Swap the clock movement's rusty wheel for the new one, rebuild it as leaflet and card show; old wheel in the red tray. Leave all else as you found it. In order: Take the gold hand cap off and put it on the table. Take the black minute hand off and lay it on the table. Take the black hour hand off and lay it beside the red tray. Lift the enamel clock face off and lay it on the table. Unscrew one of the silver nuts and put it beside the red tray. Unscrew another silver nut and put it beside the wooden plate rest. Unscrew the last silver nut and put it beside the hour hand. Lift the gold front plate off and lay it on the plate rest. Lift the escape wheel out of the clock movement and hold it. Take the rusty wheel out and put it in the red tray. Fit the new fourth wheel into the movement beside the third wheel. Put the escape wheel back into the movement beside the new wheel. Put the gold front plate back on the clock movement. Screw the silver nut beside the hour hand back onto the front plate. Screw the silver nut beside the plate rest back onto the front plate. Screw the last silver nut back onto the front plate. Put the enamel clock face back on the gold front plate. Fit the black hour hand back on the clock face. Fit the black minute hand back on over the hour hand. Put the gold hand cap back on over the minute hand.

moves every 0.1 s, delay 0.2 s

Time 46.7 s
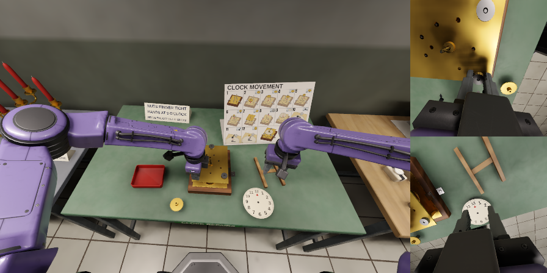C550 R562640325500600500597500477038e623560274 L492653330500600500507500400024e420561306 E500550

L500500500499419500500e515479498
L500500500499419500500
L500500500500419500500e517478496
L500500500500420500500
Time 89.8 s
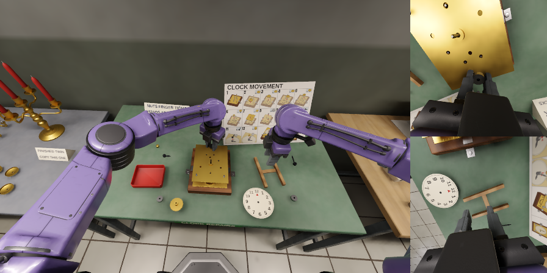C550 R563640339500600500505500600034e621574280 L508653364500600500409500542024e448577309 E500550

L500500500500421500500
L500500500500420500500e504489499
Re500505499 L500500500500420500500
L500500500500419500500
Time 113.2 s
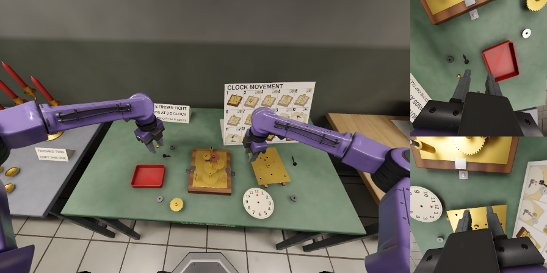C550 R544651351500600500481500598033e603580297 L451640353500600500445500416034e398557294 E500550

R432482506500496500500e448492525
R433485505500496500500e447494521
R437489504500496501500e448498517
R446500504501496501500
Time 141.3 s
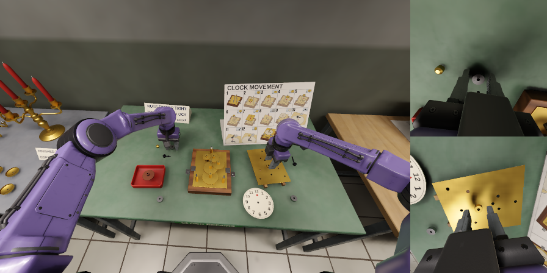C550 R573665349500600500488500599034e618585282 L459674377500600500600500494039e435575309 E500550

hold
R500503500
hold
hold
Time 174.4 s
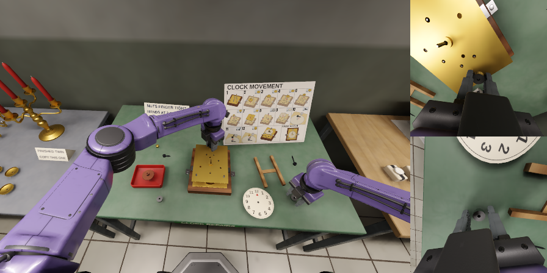C550 R591673313500600500455500589038e633580251 L508653364500600500444500583024e447580309 E500550

hold
hold
R500500500500500500462 L500500500500501500514
hold
hold
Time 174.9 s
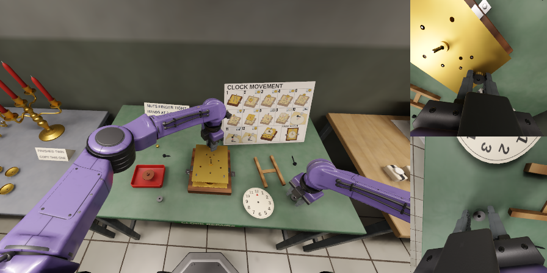C550 R591673313500600500455500589038e634580251 L508653364500600500447500585024e447581309 E500550

hold
R500496500500499500500 L500496500500500500500
R499489500500498500500 L500489500500498500500e497497500
R494480501500491500500 L497481498500489500500e491492501
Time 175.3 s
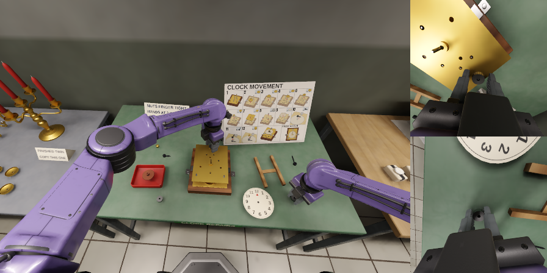C550 R591673313500600500455500589023e634580251 L508653364500600500448500585038e447581309 E500550

R485474503500480500500 L494476494500473500500
R469473506499467500500 L487478487500456500500
R453474510499456500500 L478486480500442500500
R440476513500449500500e488506541 L471495473500434500500e458475499
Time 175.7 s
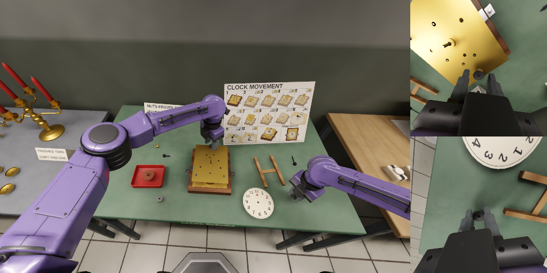C550 R587666314500600500440500580023e633579251 L506647362500600500430500571038e443576309 E500550

R434476514500445500500e483507548 L467500469499430500500
R431477514500443500500e479506552 L466502467499428500500
R430477514500443501500e474504554 L466503466499427500500
R431477514500443501500e468504555 L466503466499427500500
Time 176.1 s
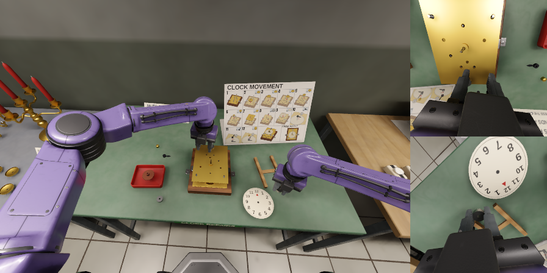C550 R568659318500600500405501533023e629581265 L497646353500600501400500504038e430568308 E500550

R431477514500443501500e463503554 L466503466499427500500
R431478514500443500500e459504552 L465503466499427500500
R430480514501442500500 L465504466499427500500
R433485514501445501500 L466506467499427500500
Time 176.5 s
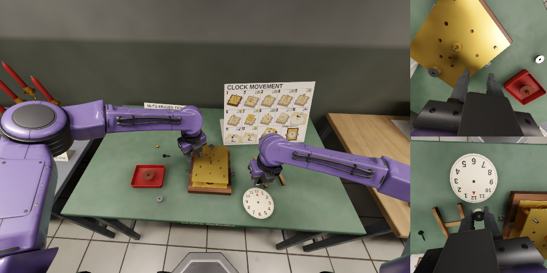C550 R545651323500600499405500469023e618582283 L486647343500600501429501430038e419559305 E500550

R439491512500451501500 L467509468499427500500e484471484
R451497510500461501500 L468512468499427500500e487474485
R464502507500472501500 L468514468499427500500e490475485
R478504504501482501500 L468516469499427500500e493477486
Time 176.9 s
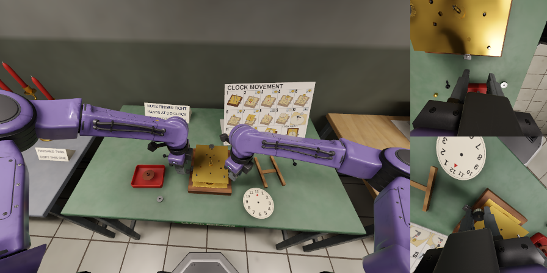C550 R525648327500600499437500423023e603583297 L476649332500600501502501400038e413549299 E500550

L469516469499427500500e497478487
L469516469499427501500e500477488
L469516469499427501500e505477489
L470518470500428501500e511479492
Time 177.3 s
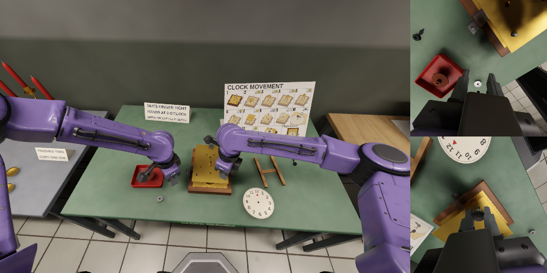C550 R520648328500600500449500414023e598585299 L466654322500600500574500433038e411541295 E500550

L472520473500429500500
L479521479500439500500
L486519487500454500500
L493515494500472500500
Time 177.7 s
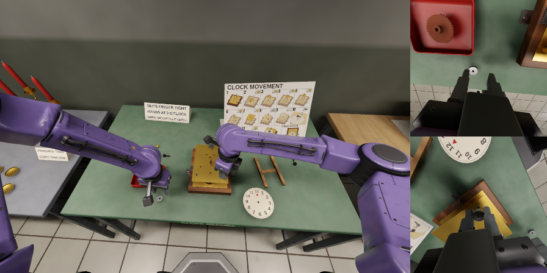C550 R520648328500600500449500414023e598585299 L457660313500600500600500504038e416535293 E500550

L498508498500486500500
L499504499
hold
R500500500
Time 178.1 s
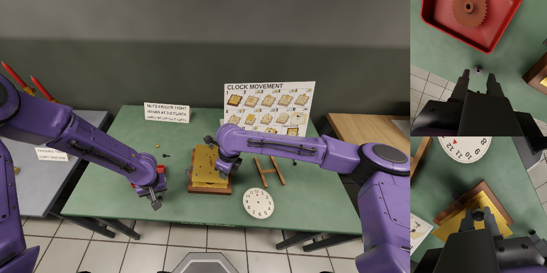C550 R520648328500600500449500414023e598585299 L455664312500600500596500529038e421534295 E500550

hold
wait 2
R500503500 L501504500e499505503
R500505500 L501510500
R500508500 L500517500
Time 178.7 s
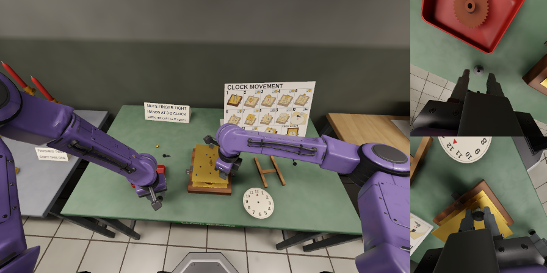C550 R520648328500600500449500414023e598585299 L455664312500600500596500529038e421535295 E500550

R500509500 L500521500
R500510500 L500520500
R500510500500504500500 L500515500
R500507500500525500500e498500501 L500509500500500500500
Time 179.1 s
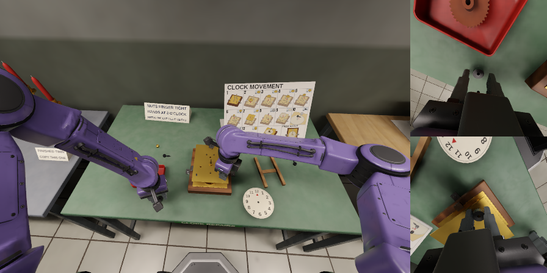C550 R520651328500600500449500414023e598586299 L455670312500600500596500529038e424539298 E500550

R500504500500549500500e497496502
R500502500500568500500e499491502
R500502500500577500500
R500502500500579500500e498488503
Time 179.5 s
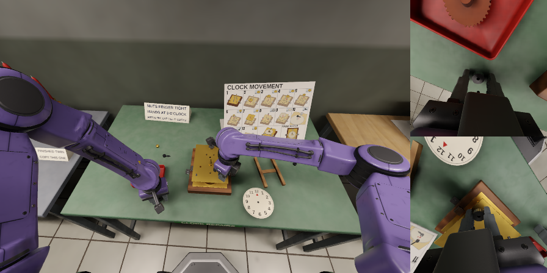C550 R520653328500600500425500433023e598585300 L455673312500600500596500529038e425540300 E500550

R500502500499580500500
R500502500499581500500e497488503
R500502500499581500500e497487503
R500501500499581500500e496487503
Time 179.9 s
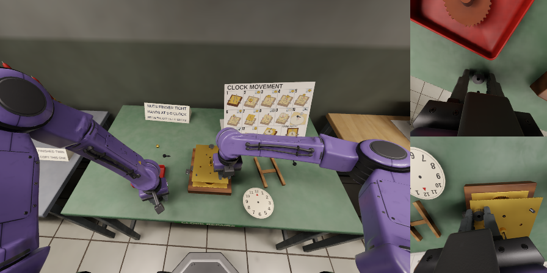C550 R520653328500600500401500514023e597581301 L455673312500600500596500529038e426540300 E500550

R500501500500581500500e496486503
R500501500500581500500e495486503
R500501500500580500500
R500501500499580500500e496487502
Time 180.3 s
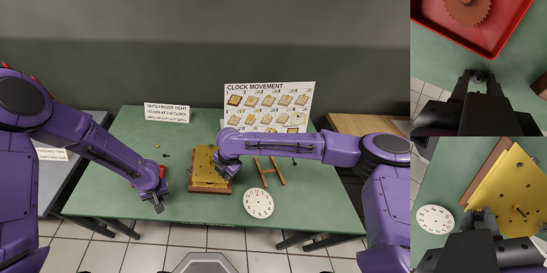C550 R520653328500600500450500587023e596576301 L455673312500600500596500529038e425540300 E500550

R500501500499580500500
R500501500499581500500e495487502
R500501500500580500500
R500501500500581500500e493484502
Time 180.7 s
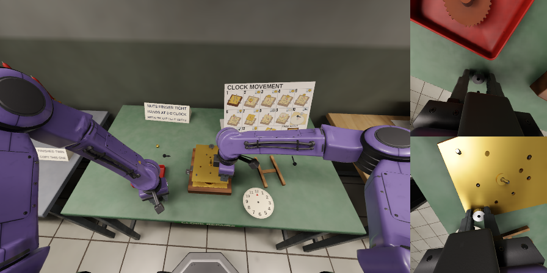C550 R520653328500600500536500593023e595571302 L455673312500600500596500529038e425540300 E500550

R500501500500580500500e495483501
R500501500500581500500
R500501500500580500500e493484501
R500501500500580500500
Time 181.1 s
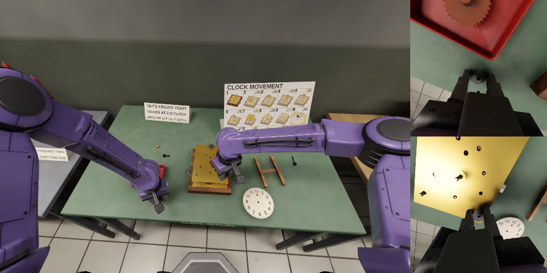C550 R520653328500600500595500530023e593565303 L455673312500600500596500529038e426540300 E500550

R500501500500576500500e491485501
R500501500500556500500
hold
hold
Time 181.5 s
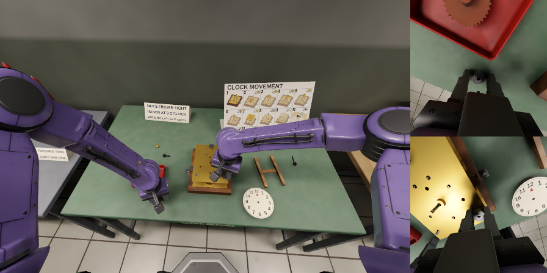C550 R520653328500600500584500446023e590560303 L455673312500600500596500529038e425540300 E500550

hold
R500501500500501500500
hold
hold
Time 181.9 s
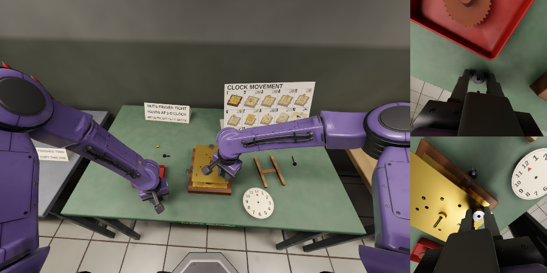C550 R520653328500600500573500432023e589559303 L455673312500600500596500529038e426540300 E500550

hold
R500501500500499500510
hold
hold
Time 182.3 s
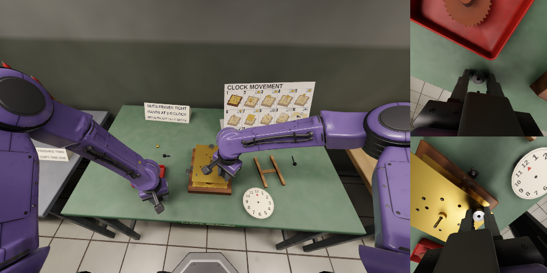C550 R520653328500600500573500431028e589559303 L455673312500600500596500529038e426540300 E500550

hold
R499500500500486500500
R499500500500463500500e505510500
R500500500500441501500
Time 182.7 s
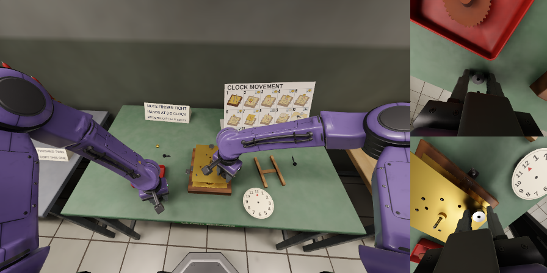C550 R520654328500600500575500434033e589560303 L455673312500600500596500529038e426540300 E500550

R500500500500427501500e510519499
R501500500500422500500e509520499
R500499500500420500500
R500499500500420500500e506519499
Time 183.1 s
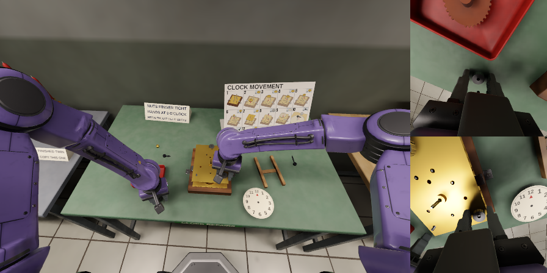C550 R519654328500600500600500499033e592565303 L455673312500600500596500529038e425540300 E500550

R500499500500420500500
R500500500500420500500e507519498
R500500500500419500500
R500500500500419500500e506517499
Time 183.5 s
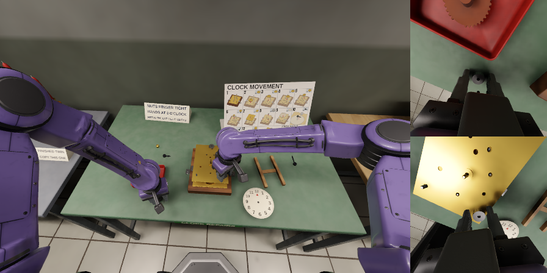C550 R520653328500600500563500577033e594570302 L455673312500600500596500529038e426540300 E500550

R500500500500420500500
R500500500500420500500e506516497
R500500500500420501500
R500500500500420501500e504516497
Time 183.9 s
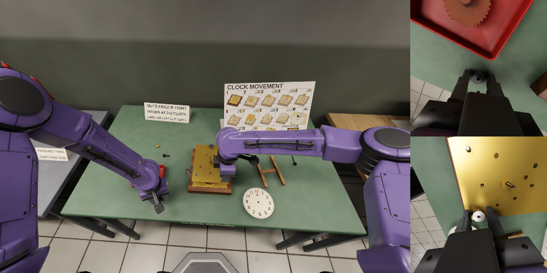C550 R520653328500600500479500598033e596575302 L455673312500600500596500529038e425540299 E500550

R500500500500420501500e503517497
R500500500501420500500
R500500500501419500500e503514497
R500500500501419500500e502515497
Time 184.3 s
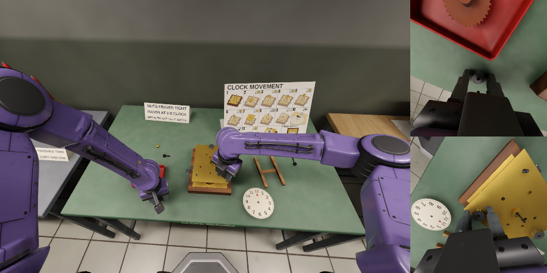C550 R519653328500600499411500545033e597580301 L455673312500600500596500529038e425540300 E500550

R500500500500419500500
R500500500500420500500e501515497
R500499500500420500500
R500499500500433500500e502511497
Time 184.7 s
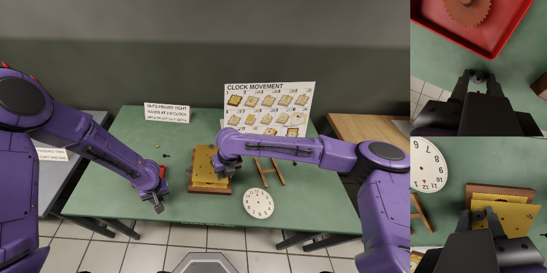C550 R520653328500600500409500458033e597584300 L455673312500600500596500529038e426540300 E500550

R500500500500457500500
hold
hold
hold
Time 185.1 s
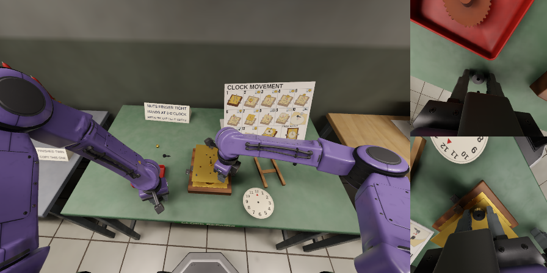C550 R520653328500600500448500415033e598587299 L455673312500600500596500529038e425540300 E500550

hold
R500499499500500500467
hold
hold
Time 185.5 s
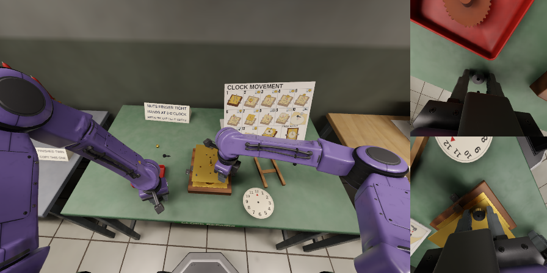C550 R519653328500600500449500414024e597587299 L455673312500600500596500529038e425540300 E500550

hold
R500499500500504500500
R500499500500525500500e499497501
R500499500500549500500
R500499500500568500500e500490502
